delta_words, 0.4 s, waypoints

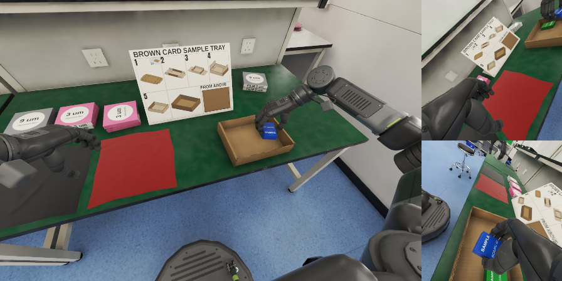R 242 435 405, -1 99 -10, -100 -1 2, 45, tips 14 16 124, 21 76 126, 4 76 125, -12 76 122, -28 71 109. L -293 344 203, 2 100 10, -19 10 -98, 59, tips 15 -10 124, 21 -84 125, 4 -84 125, -13 -84 121, -28 -87 109. Base. Head -17 43. Camera 535, 4 78 62, 100 -5 0

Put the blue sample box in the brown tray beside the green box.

R right 35 down 13 away 1 ccw 14 close 15t501515497i500491499m500495499r499498499l500500500 L right 0 tipaway 0 open 1t500500500i500500500m500500500r500500500l500501500 E500500
